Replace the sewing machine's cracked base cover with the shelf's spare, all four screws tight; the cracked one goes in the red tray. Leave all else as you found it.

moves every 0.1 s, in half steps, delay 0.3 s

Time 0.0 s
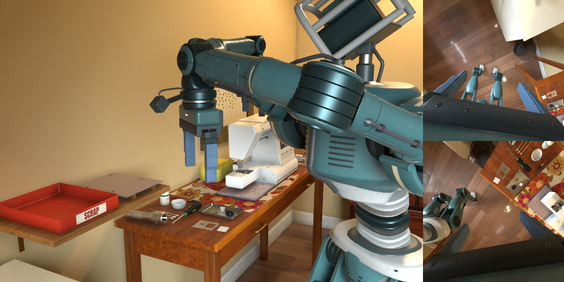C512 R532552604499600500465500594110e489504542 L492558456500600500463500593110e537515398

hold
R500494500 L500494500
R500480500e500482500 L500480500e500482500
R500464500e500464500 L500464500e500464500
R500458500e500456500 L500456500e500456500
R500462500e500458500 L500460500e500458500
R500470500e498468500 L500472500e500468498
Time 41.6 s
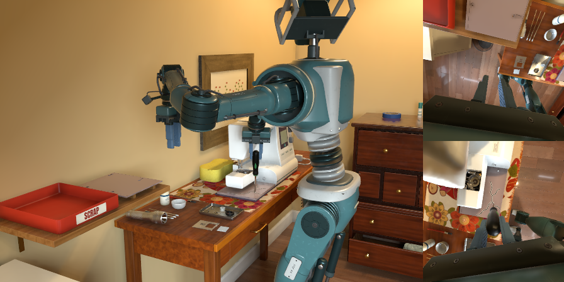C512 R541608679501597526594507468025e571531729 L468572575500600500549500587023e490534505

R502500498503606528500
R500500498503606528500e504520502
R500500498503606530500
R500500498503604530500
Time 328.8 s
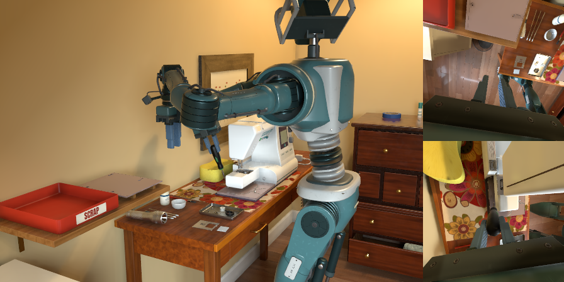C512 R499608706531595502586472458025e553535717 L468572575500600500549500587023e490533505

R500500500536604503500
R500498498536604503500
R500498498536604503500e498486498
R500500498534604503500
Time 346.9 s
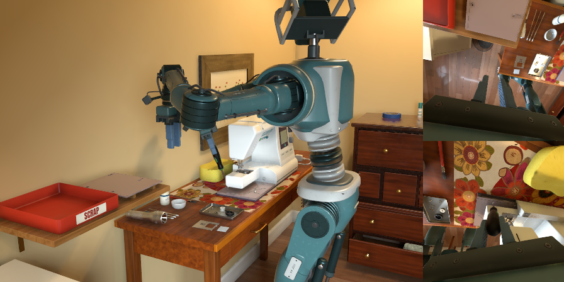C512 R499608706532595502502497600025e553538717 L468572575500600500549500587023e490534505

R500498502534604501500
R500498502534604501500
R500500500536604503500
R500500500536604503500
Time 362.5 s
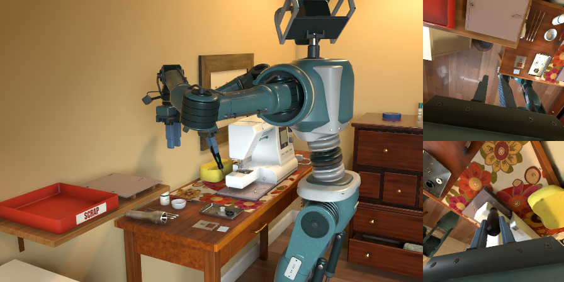C512 R499608705531595502456513589025e550527715 L468572575500600500549500587023e490534505

hold
R500504500
R498506500498492500500
R498506500486456499500
R500504498472416499500
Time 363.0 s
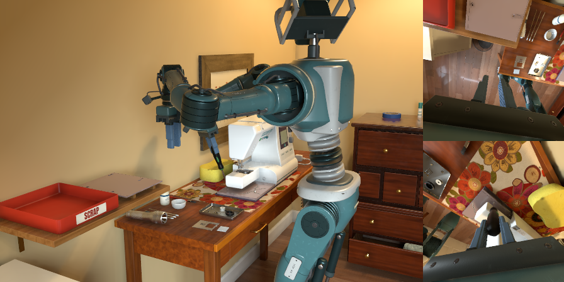C512 R499608705531595502457513589025e550527715 L468572575500600500549500587023e490534505

R500504498466398499500
R500504500464396499500
R500504500462396499500
R502504500462394499500
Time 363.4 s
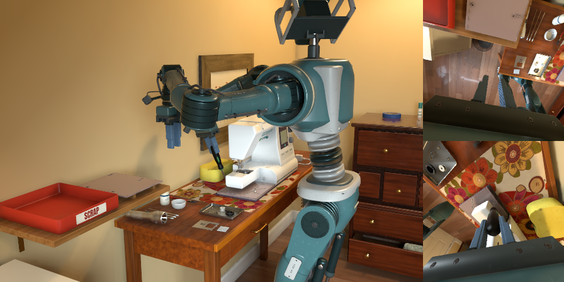C512 R499608705532595502425524562025e550529715 L468572575500600500549500587023e490534505

R502504500464394501500
R502504502464396501500e509502507
R500504502464396499500
R500504502464396499500
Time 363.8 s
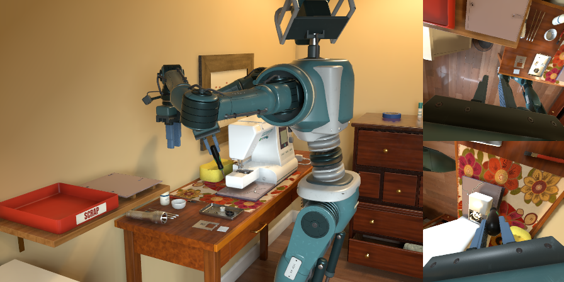C512 R499608705532595502407532484025e551531716 L468572575500600500549500587023e490534505

R500504502464396499500
R500504502464396499500
R500504500464396499500
R500504500466400499500
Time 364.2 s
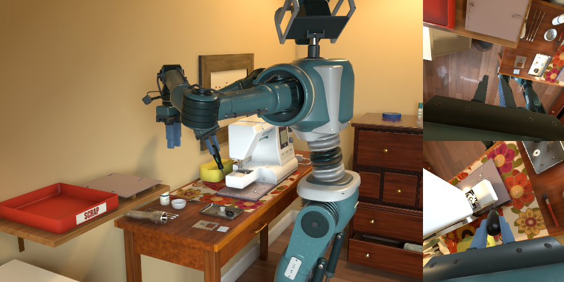C512 R500608705532595502448519417025e552533716 L468572575500600500549500587023e490533505

R500502500474424500500
R500498502482450502500
R498494502486462501500
R496492500488468501500
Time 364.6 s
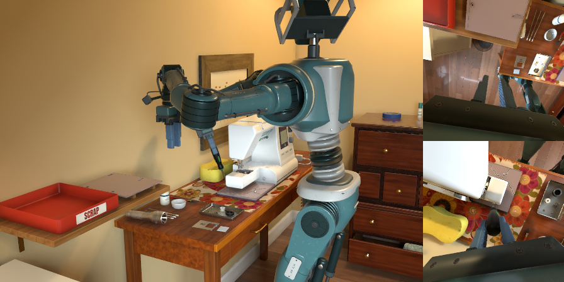C512 R500608705532595502513498401025e552534716 L468572575500600500549500587023e490533505

R496494500494482501500
R498496500498494500500
R500498500
hold
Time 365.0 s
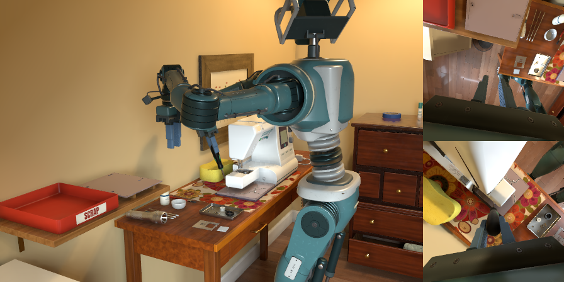C512 R499607706531595502544487411025e553534717 L468572575500600500549500587023e490533505

hold
hold
R496490500512534499500
R490480501524568500500
R480482504532584497500e474486478
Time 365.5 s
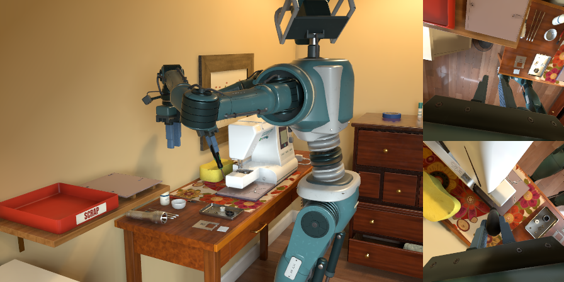C512 R499607706531595502547486413025e553534717 L468572575500600500549500587023e490533505

R474490504537590493500
R468494507543592490500
R471498509547594490500
R477500510550594493500
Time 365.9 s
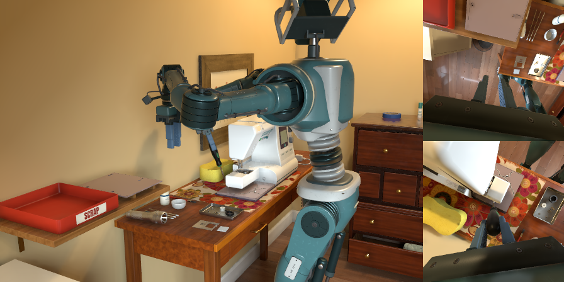C512 R497604706533594502507500400025e550532715 L468572575500600500549500587023e490533505

R485504511550592497500
R497502516546584502500
R508502519541578504500
R516504523539574507500
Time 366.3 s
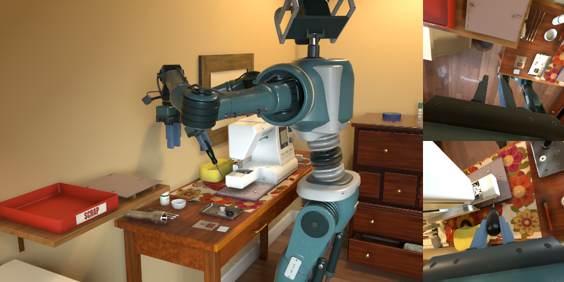C512 R491604708544590507436536432025e538536700 L468572575500600500549500587023e490533505

R520506522537572507500
R520506522537572505500
R520506522537572505500
R522506522539572507500
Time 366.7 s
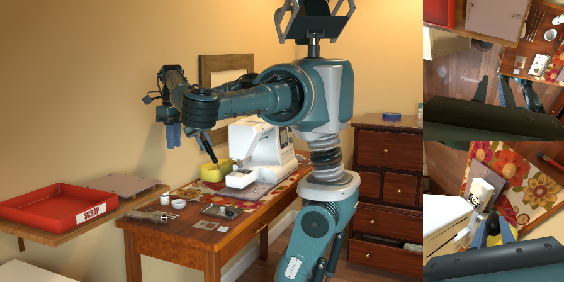C512 R493605713545589508411546492025e540535703 L468572575500600500549500587023e491533505

R520504522539574507500
R520506524539574507500
R520506522539574507500e514486517
R520506520535568505500
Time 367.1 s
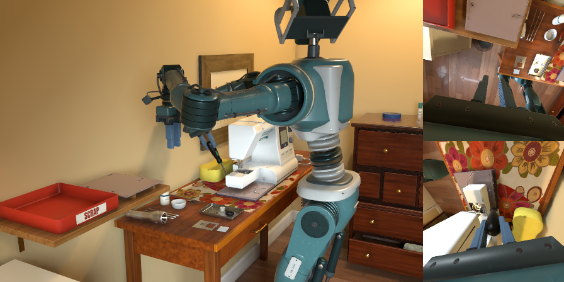C512 R497606718545589508422535551025e544534708 L468572575500600500549500587023e491533505

R516504519531560505500
R511502513520540504500
R507500505512522501500
R502500502506510499500
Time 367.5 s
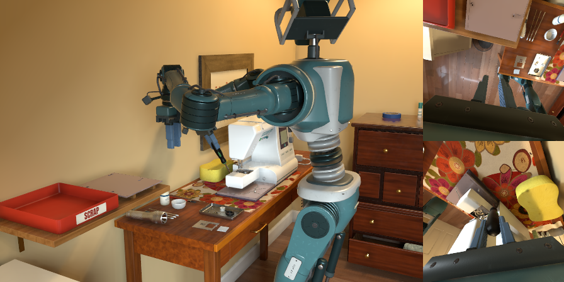C512 R501607722545589508454516588025e546532710 L468572575500600500549500587023e490534505

hold
hold
R501512510
R503522516
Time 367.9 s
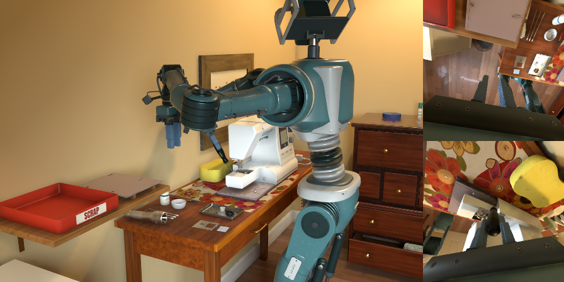C512 R503608724546589508474505596025e547532712 L468572575500600500549500587023e490534505

R507524513
R507518505
R506510501
R502504500
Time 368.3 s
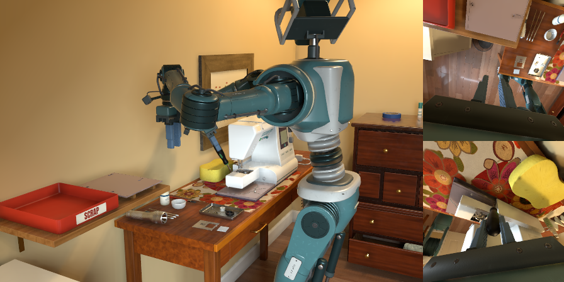C512 R503611726546589508474505596025e547534711 L468572575500600500549500587023e490534505

R500504500500502502500
hold
hold
R500500500
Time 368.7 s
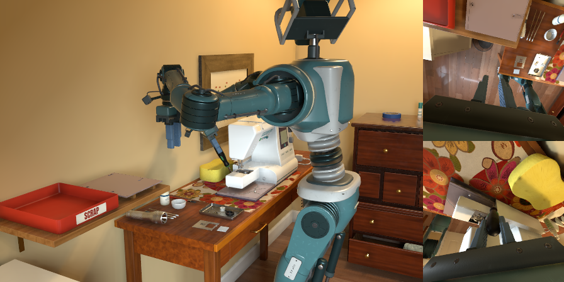C512 R504612726546588508473505596025e547535712 L468572575500600500549500587023e490534505

R500496502
R506496503
R514498501
hold
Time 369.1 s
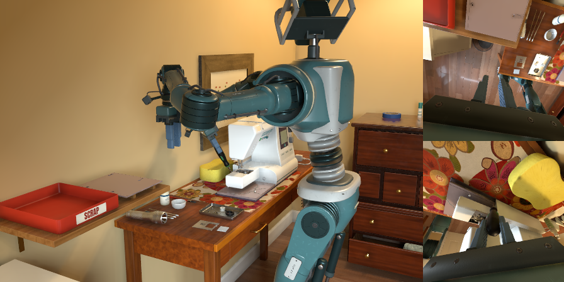C512 R504612726546589508474504597025e547535712 L468572575500600500549500587023e490534505

R504498500
hold
hold
R500500502
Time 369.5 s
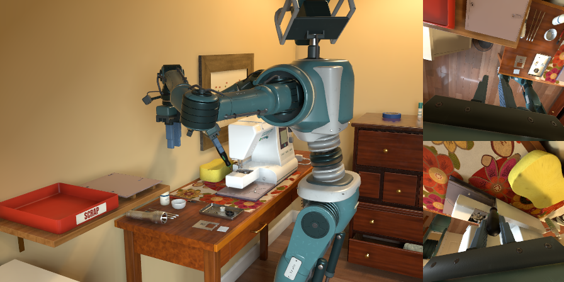C512 R506612726545589508474504597025e549533714 L468572575500600500549500587023e490534505

R502500502
R504504502
R504506502
hold
R502504500
